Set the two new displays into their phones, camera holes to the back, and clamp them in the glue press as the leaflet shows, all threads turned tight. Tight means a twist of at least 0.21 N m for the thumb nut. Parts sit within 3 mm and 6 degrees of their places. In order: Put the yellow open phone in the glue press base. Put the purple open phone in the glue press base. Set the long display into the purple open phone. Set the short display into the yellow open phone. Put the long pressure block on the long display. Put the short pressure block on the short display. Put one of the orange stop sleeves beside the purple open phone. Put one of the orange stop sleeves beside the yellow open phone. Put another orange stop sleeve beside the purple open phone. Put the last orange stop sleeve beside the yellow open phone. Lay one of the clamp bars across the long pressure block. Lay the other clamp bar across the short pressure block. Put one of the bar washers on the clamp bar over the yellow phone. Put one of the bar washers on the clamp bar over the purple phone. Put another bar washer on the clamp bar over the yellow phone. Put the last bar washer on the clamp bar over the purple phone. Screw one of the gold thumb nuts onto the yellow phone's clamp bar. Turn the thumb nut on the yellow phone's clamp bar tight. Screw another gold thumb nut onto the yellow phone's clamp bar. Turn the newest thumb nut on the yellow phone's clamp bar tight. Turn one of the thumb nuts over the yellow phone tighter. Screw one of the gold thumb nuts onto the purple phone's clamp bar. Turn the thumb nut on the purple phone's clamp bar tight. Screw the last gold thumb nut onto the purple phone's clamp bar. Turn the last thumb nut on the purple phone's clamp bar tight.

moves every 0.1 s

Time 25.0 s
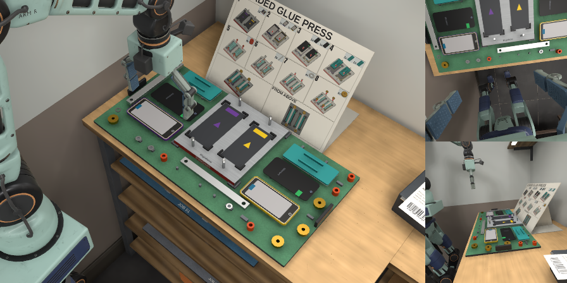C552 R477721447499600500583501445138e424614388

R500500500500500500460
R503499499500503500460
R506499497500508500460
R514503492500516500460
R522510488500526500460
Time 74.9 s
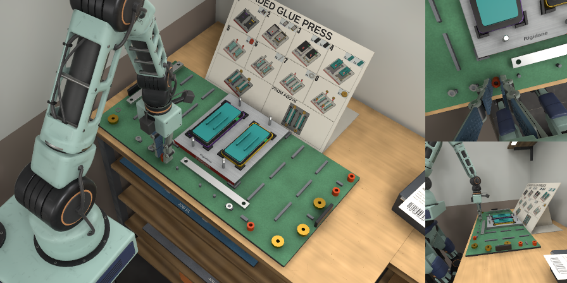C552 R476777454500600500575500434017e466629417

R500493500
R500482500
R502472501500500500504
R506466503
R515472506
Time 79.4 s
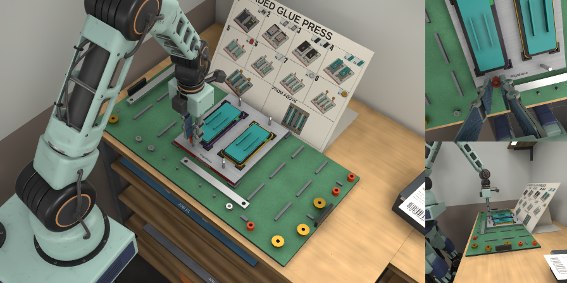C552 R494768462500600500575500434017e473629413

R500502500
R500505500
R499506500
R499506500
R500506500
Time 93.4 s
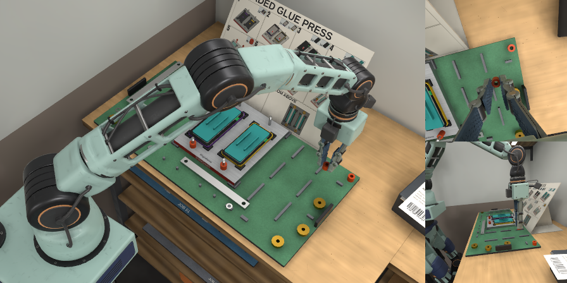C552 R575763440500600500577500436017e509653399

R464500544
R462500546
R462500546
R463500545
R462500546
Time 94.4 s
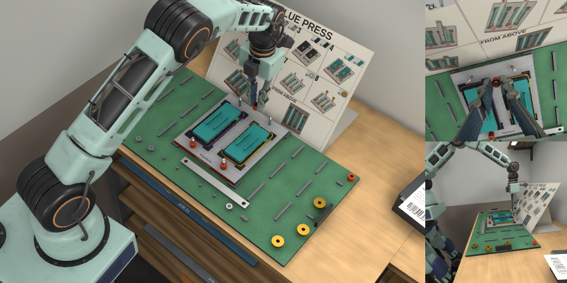C552 R534763490500600500577500436017e492651425

R470501535501500500500
R479501525
R488501515
R495500506
hold
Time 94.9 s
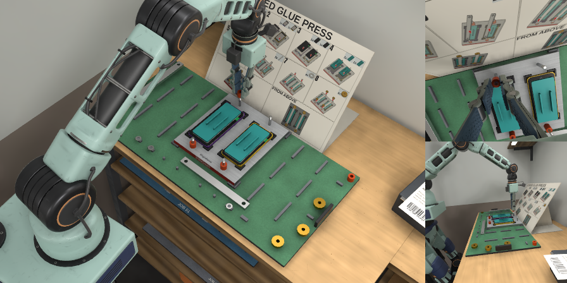C552 R526763499500600500577500436017e488653431

hold
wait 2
R500502500
R501505500
R501507501
R500506501
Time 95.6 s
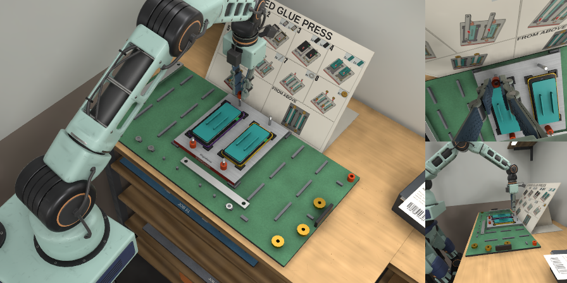C552 R526765499500600500577500436017e488654432

R500505500
R500505499
R500506500
R500506500
R500506500
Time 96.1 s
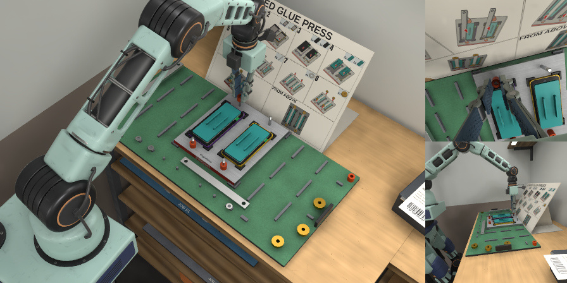C552 R526768499500600500577500436017e489655432

R500506500
R500505500
R500505500
R500506500
R500506500
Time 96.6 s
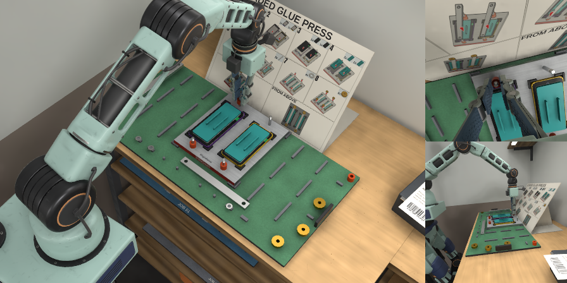C552 R526771499500600500577500436017e489657433

R500506500
R500505500
R500504500
R500502500
hold
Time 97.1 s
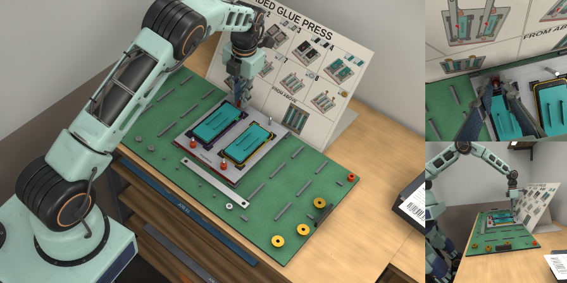C552 R526773499500600500577500436017e490658434

hold
R500500500499500500511
hold
R500501500500500500500
hold
R500496500
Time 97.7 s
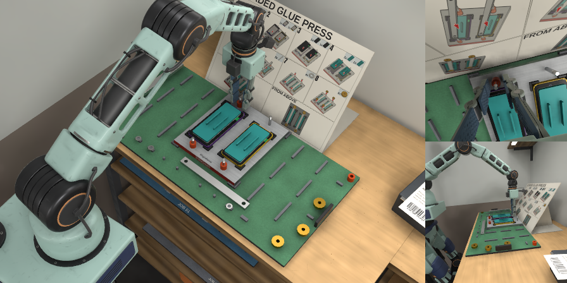C552 R526774499500600500577500436028e490658434

R500486500
R500478500
R502478499
R506484495
R515492487
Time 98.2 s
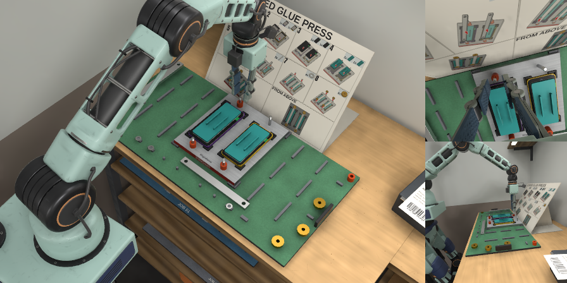C552 R527765498500600500577500436028e488654431

R526498478
R537500469500499500500
R544500463
R548500459
R549500458
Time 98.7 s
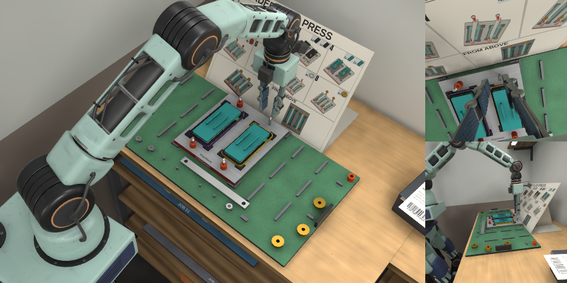C552 R547764481500600500577500437028e497654422

R548500458500499500500
R548501459e523512477
R549500458e524515478
R549501458499499500500e522518479
R549501458e521521482
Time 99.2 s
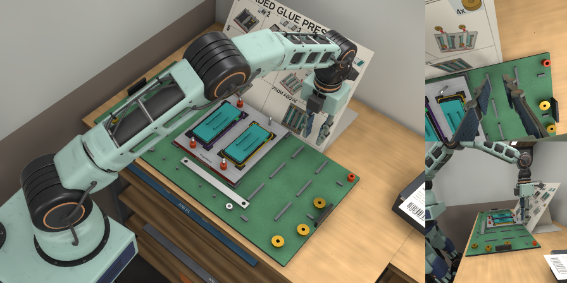C552 R574764459499600500578501438028e510661410

R546505460
R542511464
R533514472
R523513480500499499500
R514508489
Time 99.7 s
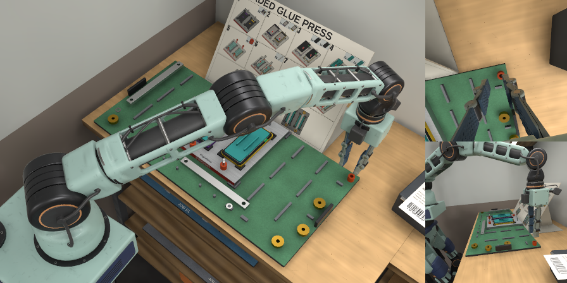C552 R594769441499600500579501439028e519676403

R506503496
R501501499
hold
hold
R500506500
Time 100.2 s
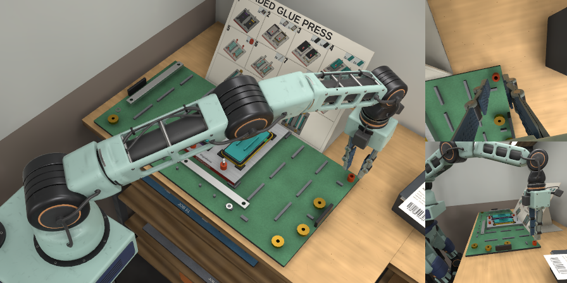C552 R595770440500600500579500439028e520677403

R500511501
R500514501
R500513500
R500512500
R500508500
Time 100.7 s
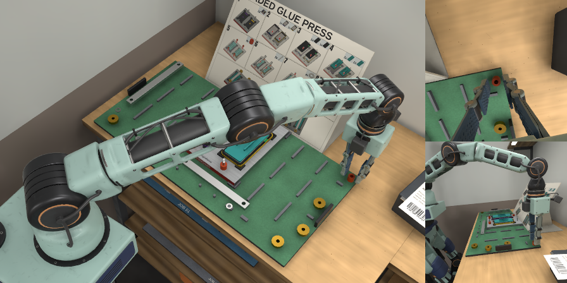C552 R595777440499600500579500439028e520681404

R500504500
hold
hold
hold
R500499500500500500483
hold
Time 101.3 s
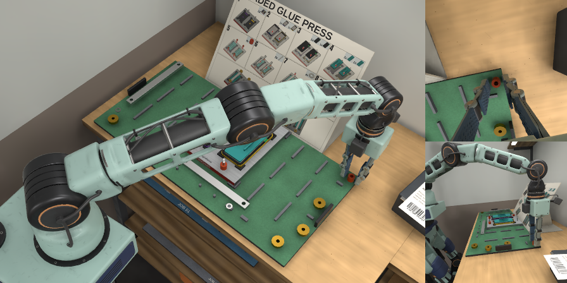C552 R595777440500600500579500439026e521681404

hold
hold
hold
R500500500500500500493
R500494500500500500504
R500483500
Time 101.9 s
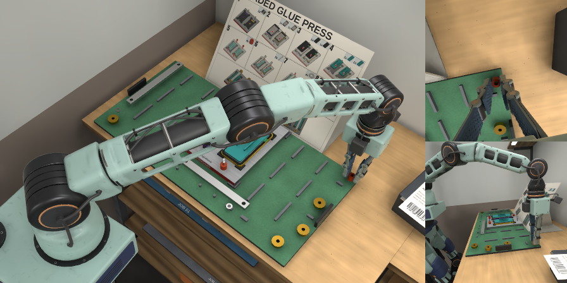C552 R595775440500600500579500439017e520680404

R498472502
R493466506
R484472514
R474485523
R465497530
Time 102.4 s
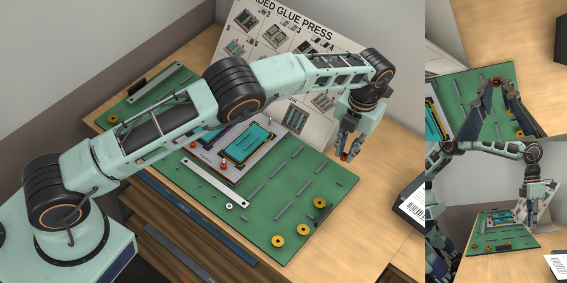C552 R587763448500600500579500439017e515668405

R459500535
R456500537
R454500539
R454500538
R454500538e482488515
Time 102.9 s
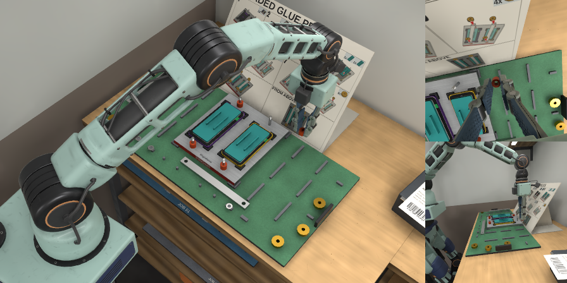C552 R562763468500600500579500439017e504657414

R458500536
R462501532
R470501526
R480501517
R490501508
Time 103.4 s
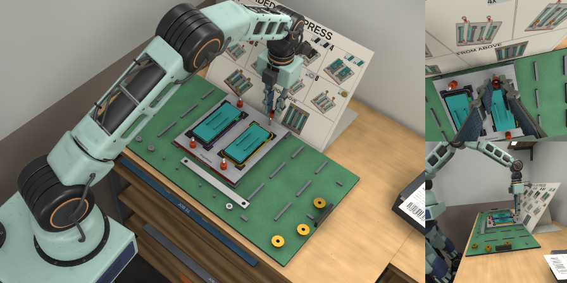C552 R546764482500600499579500439017e497653422

hold
hold
hold
R500501500
R500503500
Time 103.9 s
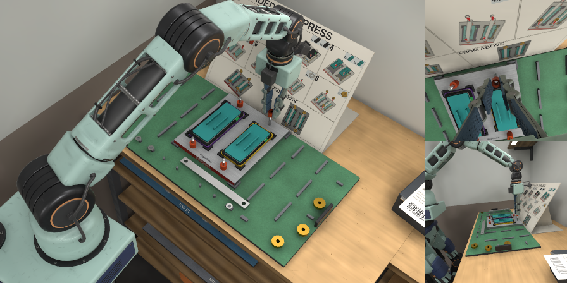C552 R546764482500600500579500439017e497653422

R500505500
R500506500
R500506500
R500506500
R500506500
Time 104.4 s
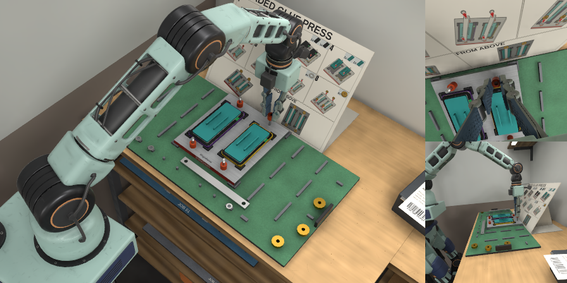C552 R546767482500600500579500439017e498655423

R500506500
R500505500
R500505500
R500506500
R500506500
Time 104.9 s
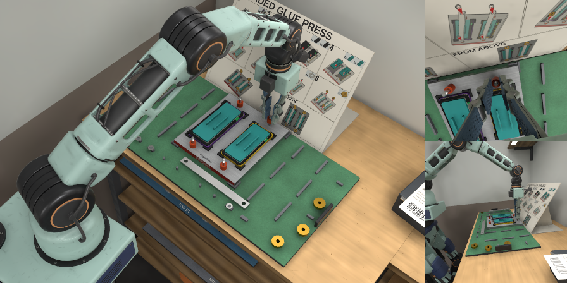C552 R546770482500600500579500439017e498656423

R500506500
R500506500
R500506500
R500505500
R500504500
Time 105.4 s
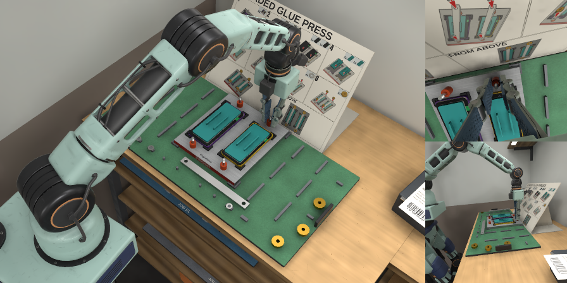C552 R546773482500600500579500439017e499658424

hold
hold
R500501500500500500513
hold
hold
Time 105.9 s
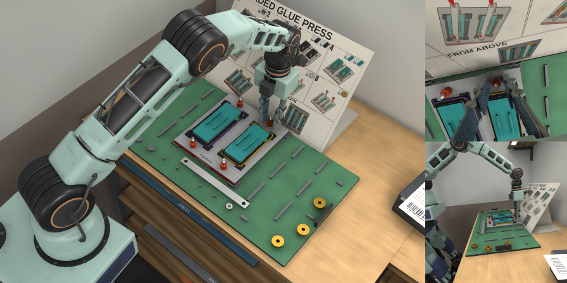C552 R546774482500600500579500439030e499658424

hold
R500494500
R500484500
R500477501
R498477501
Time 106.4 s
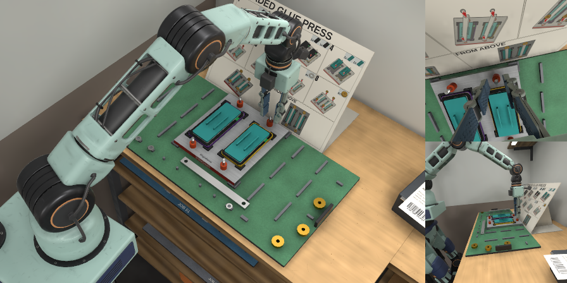C552 R546767482500600500579500439030e498655423

R492485505
R482493512
R471499520500501500500
R460500528
R452500532499501500500
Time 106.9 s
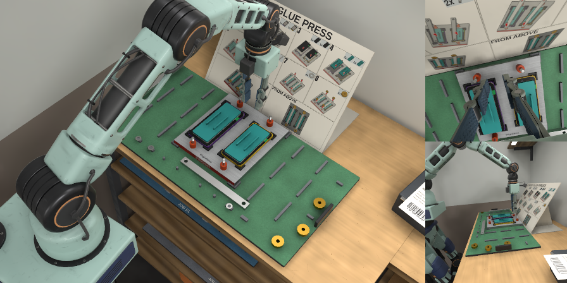C552 R531764492500600500578500438030e491651427

R449501533
R449500534500501500500
R449500534e481501517
R448500534500501501500e481504518
R449500533500501501500e478506519
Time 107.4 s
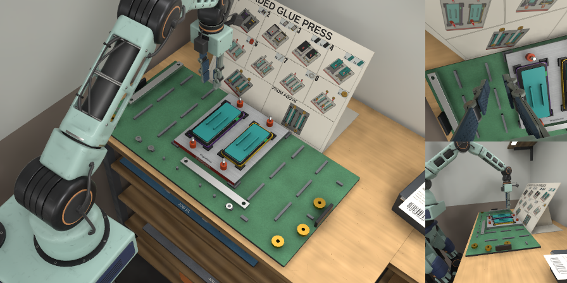C552 R506764509500600499577499437030e479652437

R449501534500501501500
R448501534
R452505532501501500500
R457511529501501500500
R467513521
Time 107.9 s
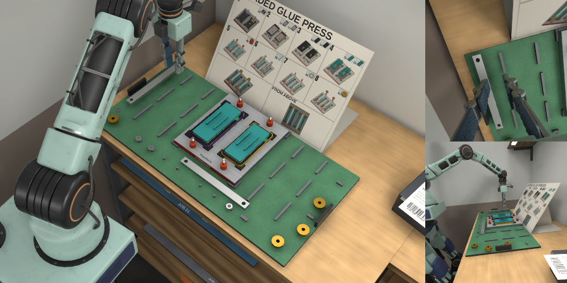C552 R479766526500600499576499435030e466659449

R478511515500501501500
R489506508
hold
hold
R500500500
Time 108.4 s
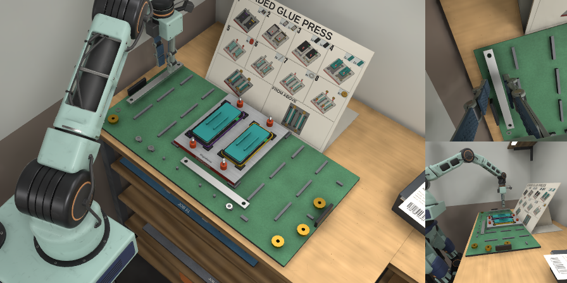C552 R473769530499600499576500434030e463663452

hold
R500503500
R500508500501500499500
R500512500
R500514500
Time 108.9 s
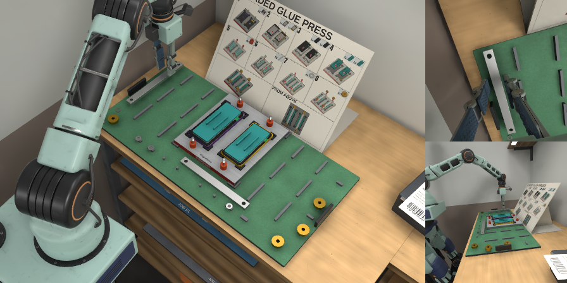C552 R473773530500600500576500435030e463664453

R501513501
R500509501
R500505500
hold
hold
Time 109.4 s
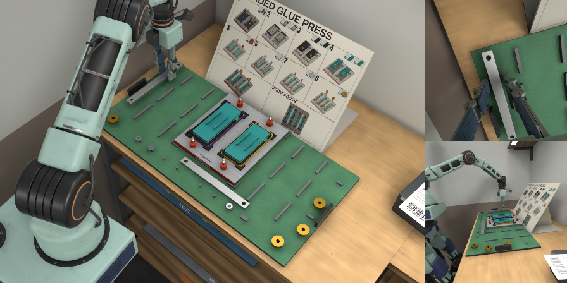C552 R473777530500600500576500435030e463666454

hold
R500500500500500500479
hold
hold
hold
hold
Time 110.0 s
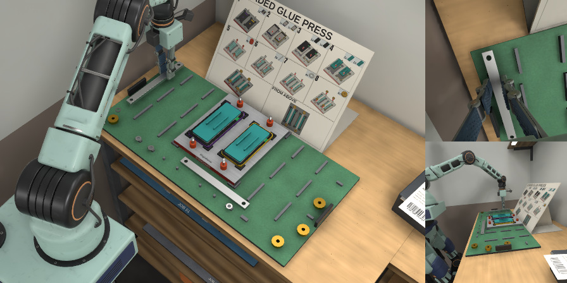C552 R473777530500600500576500435019e463666454

hold
R499498500
R499488500
R501477500
R505470496
R510471491
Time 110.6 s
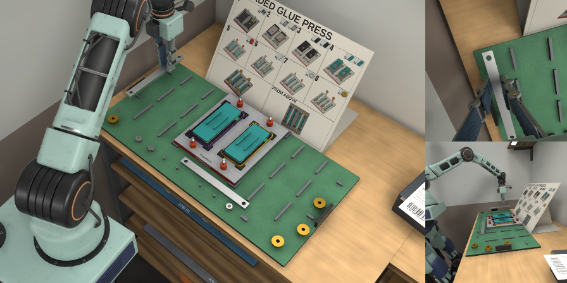C552 R474767529500600500576500434019e463661451

R519481482
R527493475
R535499468
R539500465
R541500463
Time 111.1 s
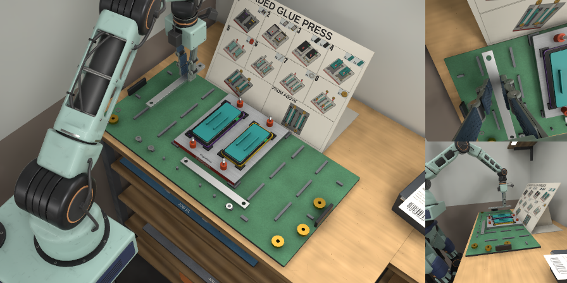C552 R491764513500600500575500434019e470651441

R541500462e522488477
R540499462e521489477
R540500463e519491479
R537500467
R532501472
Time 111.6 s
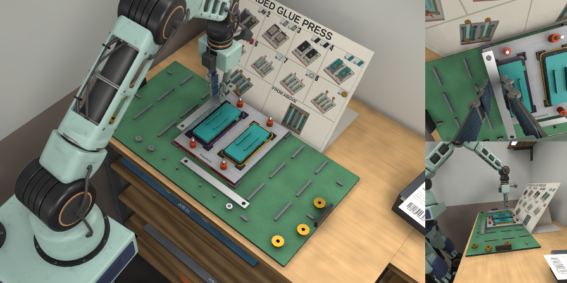C552 R512764494500600500575501434019e481645429

R522500480
R513501487
R505500494
hold
hold
hold
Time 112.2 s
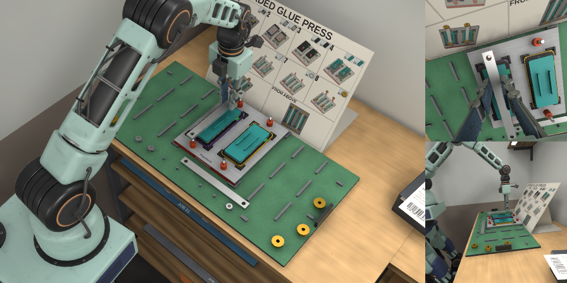C552 R517764489500600500575500434019e484644426

R500501500
R501503500
R501504500
R500505500
R500505500
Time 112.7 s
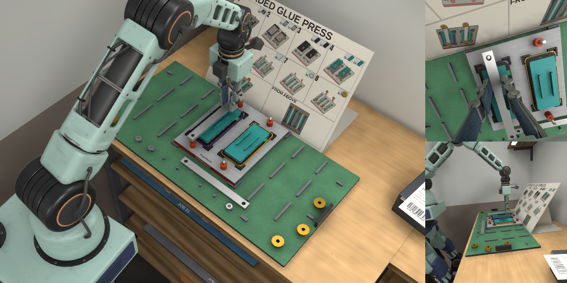C552 R517767489500600500575500434019e484645427

R500505500
R500505500
R499504500
R499503501
hold
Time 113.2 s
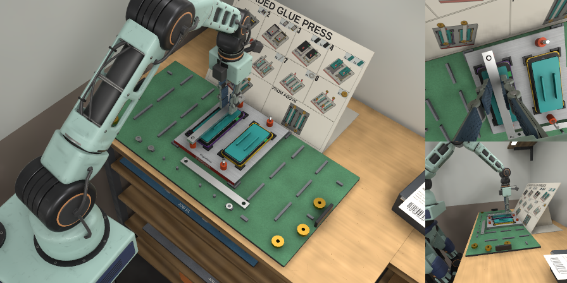C552 R517769490500600500576500435019e485646428

R500501499
hold
R501501499
R501501500
R501501501
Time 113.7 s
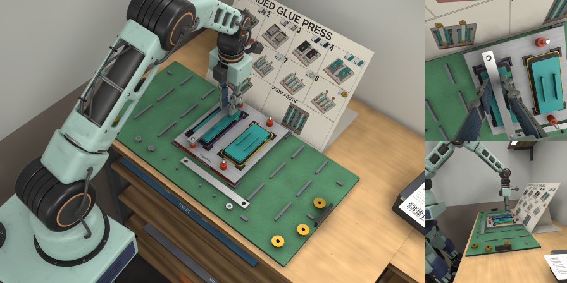C552 R518770489500600500575500434019e485647428

R500502501
R499504500
R499504500
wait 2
R500501500500500500510
R500501500500500500507
hold
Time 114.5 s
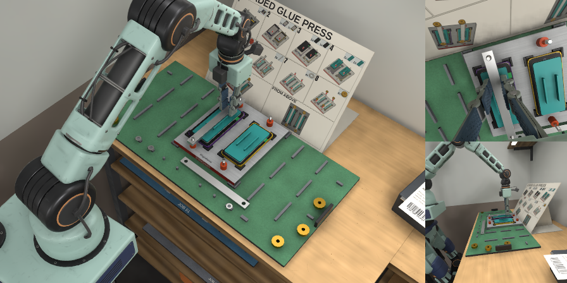C552 R517771489500600499575500434019e485648428

hold
hold
hold
R500496500
R500490500
